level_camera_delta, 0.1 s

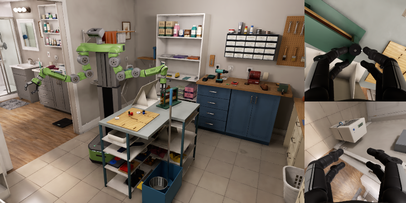R -1252 630 1961, -56 70 -44, -55 -71 -43, 53, tips 19 -34 146, 18 35 146, -18 35 146, -18 -34 146. L 128 688 2176, 0 100 0, -18 0 -98, 34, tips 19 25 147, 18 -25 147, -18 -22 146, -18 21 146. Base. Camera 896, 0 35 94, 100 -1 0

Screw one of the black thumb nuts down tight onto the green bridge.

R500500500500500500501t500500500i500500500m500500500r500500500 L500500500500500500499t500500500i500500500m500498501r500502500 B500500500
